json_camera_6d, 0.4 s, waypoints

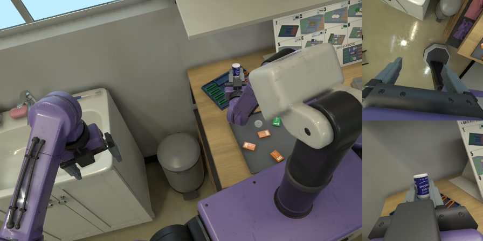R 222 -193 1195, 6 -81 58, 99 -3 -15, 31. L -205 107 724, 14 56 82, 91 -40 12, 94. Base. Camera 1827, -14 -56 -82
{"right": {"position": [0.222, -0.193, 1.195], "rotation": [-0.138, -0.585, -0.799, 0.988, -0.029, -0.149], "gripper": 0.031}, "left": {"position": [-0.205, 0.107, 0.724], "rotation": [-0.392, -0.727, 0.564, 0.909, -0.400, 0.116], "gripper": 0.094}, "base": [0.000, 0.000, 0.000]}

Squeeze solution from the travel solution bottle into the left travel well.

{"right": {"position": [0.222, -0.193, 1.195], "rotation": [-0.138, -0.585, -0.800, 0.988, -0.029, -0.149], "gripper": 0.001}, "left": {"position": [-0.205, 0.107, 0.724], "rotation": [-0.392, -0.727, 0.564, 0.909, -0.400, 0.116], "gripper": 0.094}, "base": [0.000, 0.000, 0.000]}
